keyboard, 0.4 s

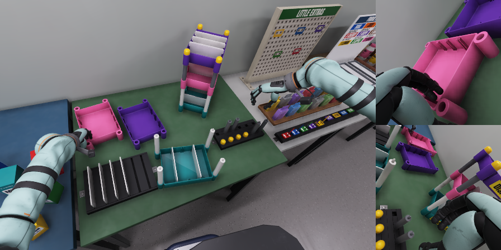R 318 449 468, 0 100 0, -89 0 46, 31, tips 13 17 105, 18 61 105, 3 61 105. L -325 636 367, -2 99 10, 15 11 -98, 49, tips 12 -9 105, 18 -70 105, 4 -70 105. Base. Camera 1437, 8 79 61, 99 -11 0

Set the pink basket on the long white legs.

R> x1 L> f12
